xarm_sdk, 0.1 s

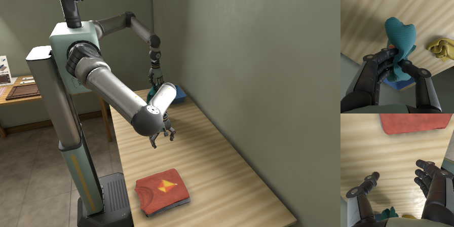R 364 -274 176, 1 0 -100, -100 0 -1, 82, tips 0 -51 145, 23 49 146, 0 49 146, -23 49 147. L 469 181 261, 0 1 -100, -69 72 1, 2, tips 0 8 143, 23 -6 145, 0 -12 147, -23 -6 144. Base. Camera 131 -1022 897, 28 77 -57, 94 -34 0
right.set_servo_cartesian([363.9, -273.5, 176.1, -179.5, 0.3, -90.1])
right.set_gripper_position(554)
right.move_thumb(0.0, -50.9, 144.5)
right.move_index(23.0, 49.1, 146.3)
right.move_middle(0.0, 49.0, 146.4)
right.move_ring(-23.0, 48.7, 146.9)
left.set_servo_cartesian([468.6, 181.3, 261.1, 179.4, 0.2, -136.0])
left.set_gripper_position(13)
left.move_thumb(0.0, 7.5, 142.5)
left.move_index(23.0, -6.4, 144.8)
left.move_middle(0.0, -12.1, 146.5)
left.move_ring(-23.0, -5.9, 144.5)
base.move(0.0, 0.0, 0.0)

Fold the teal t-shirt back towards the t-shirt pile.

right.set_servo_cartesian([363.7, -273.8, 175.8, -179.5, 0.3, -90.1])
right.set_gripper_position(552)
right.move_thumb(0.0, -50.9, 144.4)
right.move_index(23.0, 49.1, 146.2)
right.move_middle(0.0, 49.1, 146.8)
right.move_ring(-23.0, 48.6, 147.2)
left.set_servo_cartesian([462.5, 186.3, 278.8, 180.0, 0.0, -136.0])
left.set_gripper_position(0)
left.move_thumb(0.0, 0.2, 139.5)
left.move_index(23.0, -5.2, 144.4)
left.move_middle(0.0, -4.9, 144.2)
left.move_ring(-23.0, -4.9, 144.2)
